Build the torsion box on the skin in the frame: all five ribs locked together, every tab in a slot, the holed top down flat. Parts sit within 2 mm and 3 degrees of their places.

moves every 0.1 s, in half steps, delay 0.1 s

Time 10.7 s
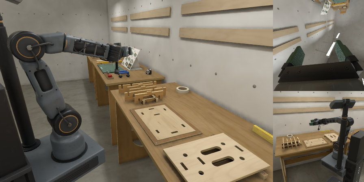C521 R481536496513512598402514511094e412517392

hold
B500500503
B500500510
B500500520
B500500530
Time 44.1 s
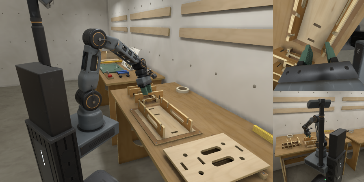C521 R521605508530594481447500415040e450516470

R501496556501464502500
R501496556500464500500
R500496555500462500500
R499498557501462502500
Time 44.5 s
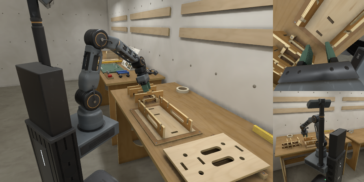C521 R521604521533594491473500404040e451517473

R502500558501464502500
R501502556501464502500
R501504556501462502500
R501506556501462502500
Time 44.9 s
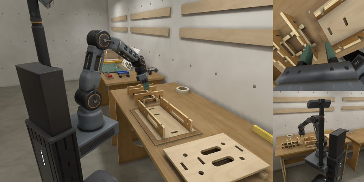C521 R521604534533594501501500400040e454518478

R505510554500466500500
R506516549500470500500
R508524539501476502500
R508528527503484501500
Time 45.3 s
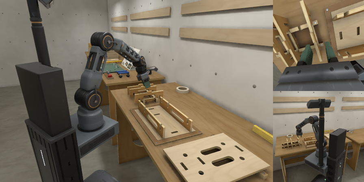C521 R521605544532594508525500403040e458521483

R506518515502492499500
hold
R500500500
hold
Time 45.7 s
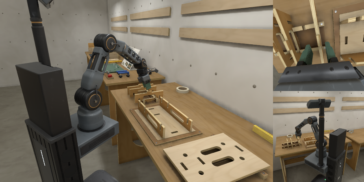C521 R523610549530594512535501406040e460523486

R502504499
R505518502
R511534503
R516548505
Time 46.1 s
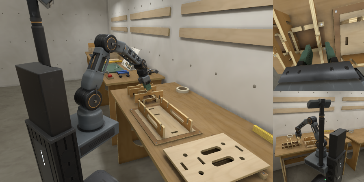C521 R523611549531594512535501406040e461524487

R517554507
R515548507
R514538504500500500460
R507524501
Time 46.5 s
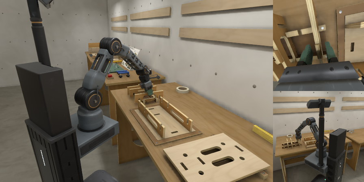C521 R527623551530595512535501406040e466528492

R503514501
hold
hold
hold
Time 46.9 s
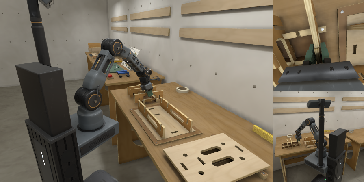C521 R528626551530595512535501406014e468530494

hold
hold
hold
R502466499
R503432501
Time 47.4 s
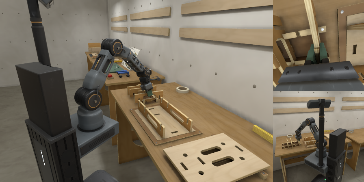C521 R528625551530595512535500406012e468530494

R501408502
R500404500
R500414500
R500432500
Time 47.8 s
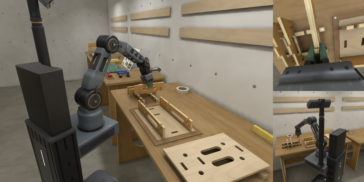C521 R528606551530595512535501406012e463525488

R501462502
hold
hold
hold
R510496465
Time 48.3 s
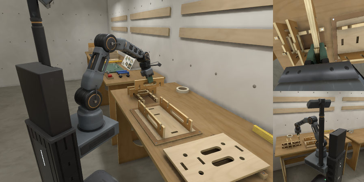C521 R528599551530595512535501406012e461523486

R520492428
R526486406
R528486401
R529486395
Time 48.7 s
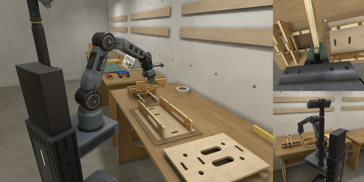C521 R532597538530594512535501406012e459520479

R528486393
R529486395
R529488395
R528488393
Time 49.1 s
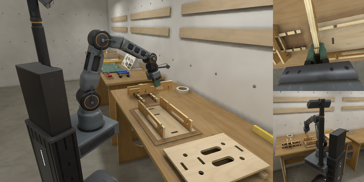C521 R538595515530594512535501406012e455517469

R529488395
R529490395
R529494395
R528498393
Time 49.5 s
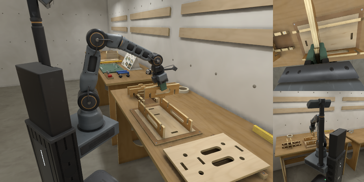C521 R544592495531594512535501406012e453516464

R530500392
R529506395
R529514395
R528526401
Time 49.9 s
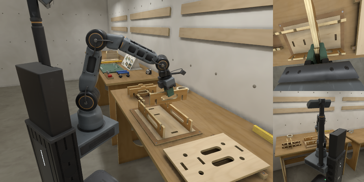C521 R551592468530594512535501406012e457517460

R525538409
R519552435
R511560462
R505560484
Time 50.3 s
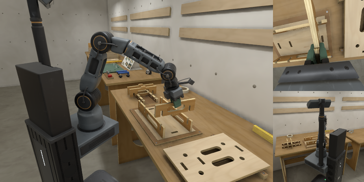C521 R556599450531594512535500406012e465520455

R500554496
R498548501
R499540503
R500524500
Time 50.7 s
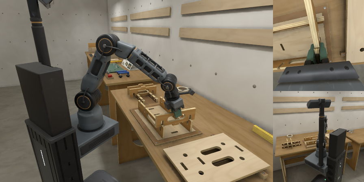C521 R557611447531594512535500406012e470522453

R500508500
hold
hold
hold
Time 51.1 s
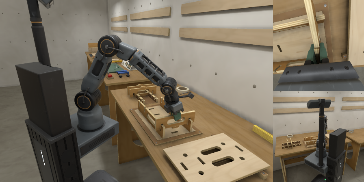C521 R557616447531594511535500406012e472523453

R501500502500498500500
R501504502
R501508502
R500510500
R500510500
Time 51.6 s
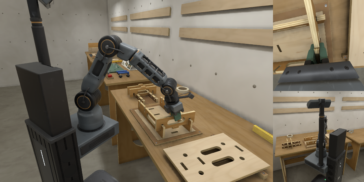C521 R557617447531594512536500407012e473523453

R500510500
R498510501
R498510501
R500512500
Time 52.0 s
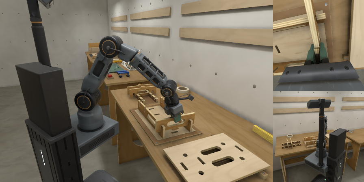C521 R557619447531595512536500407012e474524453

R500512500
R500510500
R500510500
R500510500
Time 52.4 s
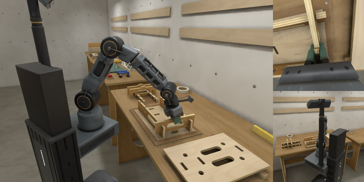C521 R557622447531594512536500407012e475525453

R500510500
R500510500
R500510500
R500510500
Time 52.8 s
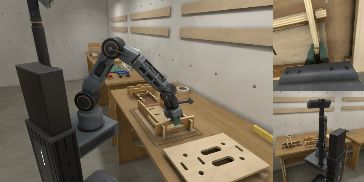C521 R557624447531594512536500407012e477525452

R500512500
R500508500
R500504500500500500528
hold
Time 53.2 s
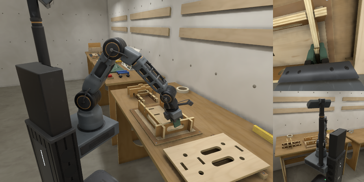C521 R557627447530595512536500407012e478526452

R500500500
hold
hold
hold
hold
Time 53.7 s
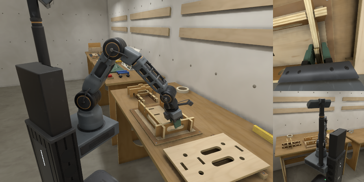C521 R557627447530595512536500407028e478526452

hold
hold
R489466497
R479434495
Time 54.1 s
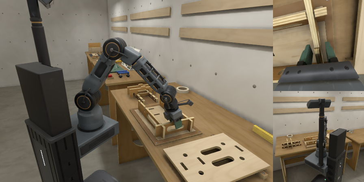C521 R557627447530595512536500407040e478526452

R470424507
R467432527
R463444557
R460456581
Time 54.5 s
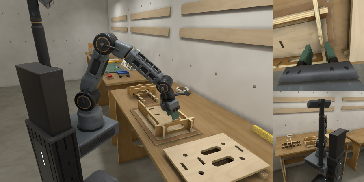C521 R552614448531594512536500407040e465520455

R461470596
R464484602
R468492604
R469496606
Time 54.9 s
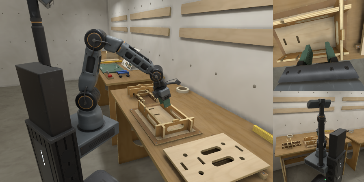C521 R543605469531594511536500407040e454516460

R467498607
R466498605502500499500
R468498604
R469498606
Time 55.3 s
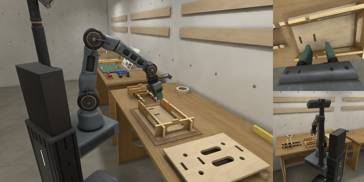C521 R536604489531594511535500407040e450516463

R469498606
R469498606
R467500607
R470500608502500499500
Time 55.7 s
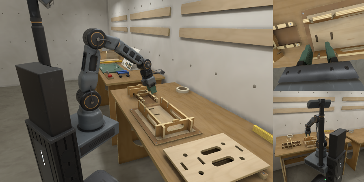C521 R528603515531594512535500406040e451516468

R469498606
R469498606
R467498607
R469500606
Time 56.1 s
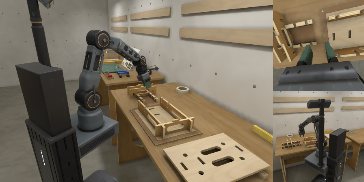C521 R521602538532594512535500406040e454518477

R471502605502500499500
R472506604
R475514600
R481522590
